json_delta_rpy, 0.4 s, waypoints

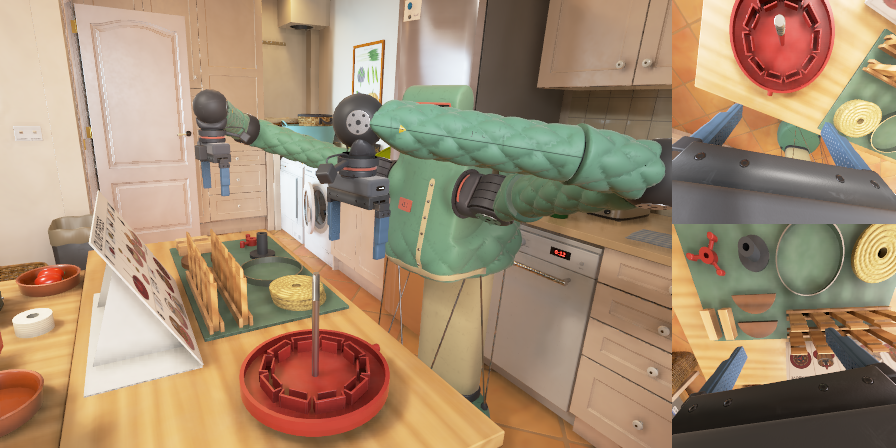R 768 -177 252, 0 0 -100, 0 100 0, 110. L 734 358 241, 0 0 -100, 0 -100 0, 110. Base. Camera 1196 878 476, -60 -75 -28, -78 62 2

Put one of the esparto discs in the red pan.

{"right": {"position": {"x": -0.1, "y": 1.2, "z": 0.2}}, "left": {"position": {"x": -0.2, "y": 1.1, "z": 0.1}}, "base": {"forward": 20.6, "left": 97.5, "turn_left": -0.1}}
